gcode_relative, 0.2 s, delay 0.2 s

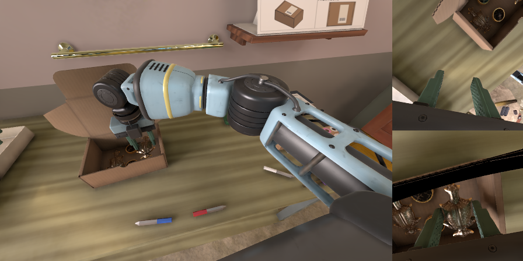R 566 55 57, 0 -6 -100, 1 -100 6, 47. L 540 330 213, 0 -17 -99, -86 -51 9, 45. Base. Head -17 46. Camera 226 -23 433, 67 -20 -72, -29 -96 0

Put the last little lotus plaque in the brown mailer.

T1 G91 G1 X0.0 Y0.1 Z-11.3 A0.0 B0.0 C0.0 S26.0
